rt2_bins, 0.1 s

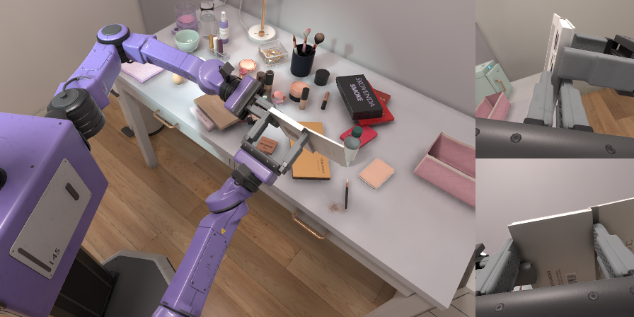R 557 247 369, 50 72 48, 82 -57 0, 85. L 536 293 346, 82 -57 0, -50 -72 -49, 11. Camera 524 -225 882, -9 59 -80, 99 15 0

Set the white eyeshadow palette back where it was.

0 128 128 128 128 128 128 44 128 129 128 126 127 127 239
